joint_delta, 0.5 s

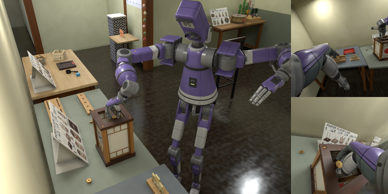R joints 104 40 -102 86 60 -98 120, 541 -284 310, 0 0 -100, 28 -96 0, 25, tips 8 26 124, 24 66 126, 6 64 125, -10 43 56. L joints 86 124 -67 119 140 -50 -23, 288 401 490, 17 -38 -91, -95 20 -26, 96, tips 15 12 123, 21 -106 124, 4 -106 125, -13 -107 122. Torso joints 521. Base. Camera 1410 438 1095, -74 -44 -51, -50 87 -2

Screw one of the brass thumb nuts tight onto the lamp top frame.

R527607474625436681265497t506502500i500491499m500504501r500498510 L501501502500501499500500 T499 B500500500
